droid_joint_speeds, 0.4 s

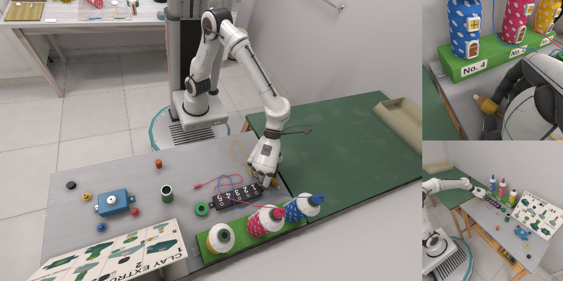R joints -18 7 108 -58 47 98, 690 116 5, 34 25 -91, 59 -81 0, 8, tips 24 44 154, 25 86 156, 9 62 94, -14 58 84, -30 58 76. Torso joints 154. Base. Camera 860 -307 698, -50 30 -81, 34 93 13

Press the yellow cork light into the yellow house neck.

[0.05, -0.29, -0.04, 0.07, 0.28, -0.88, 1.00, 0.000, 0.000, 0.000, 0.000, 0.000, 0.000, 0.000, 0.006, -0.007, -0.001, 0.003, -0.005, -0.002, 0.003, -0.006, 0.000, 0.000, 0.000, 0.000]
